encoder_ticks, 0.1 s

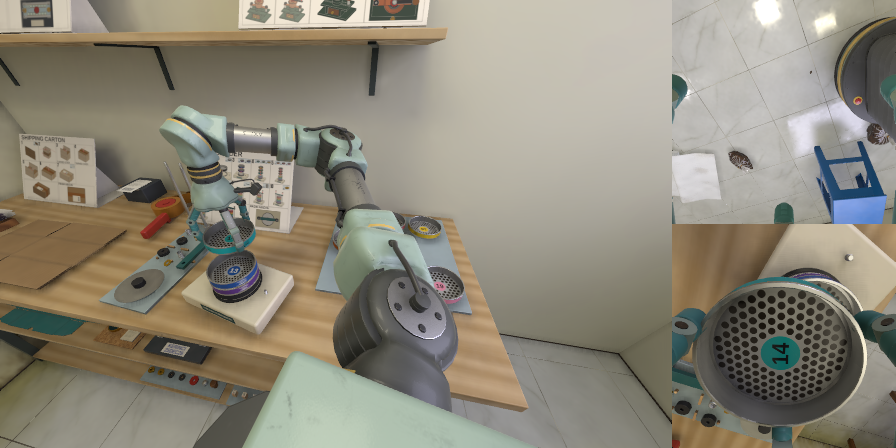R joints 109 65 -95 101 -124 125 82, 453 -397 201, 0 -1 -100, -3 100 -1, 113, tips 0 -68 147, 55 30 147, -56 30 147. L joints 21 120 -25 115 -92 93 -90, 281 518 214, 0 1 -100, 30 -95 -1, 142, tips 0 82 147, 71 -41 147, -71 -41 147. Torso joints 302. Base. Head -70 37. Camera 54 -82 552, 27 -75 -60, -94 -34 0
3290,2787,964,3201,638,3467,2976,113,0,-68,147,55,30,147,-56,30,147,2286,3417,1764,3358,996,3103,1026,142,0,82,147,71,-41,147,-71,-41,147,302,0,0,2048,1253,2464

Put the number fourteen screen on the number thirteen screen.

3231,2784,1003,3263,648,3428,3123,99,0,-56,149,39,21,148,-39,20,147,2286,3417,1764,3358,996,3103,1026,142,0,82,147,71,-41,147,-71,-41,147,302,0,0,2048,1254,2464
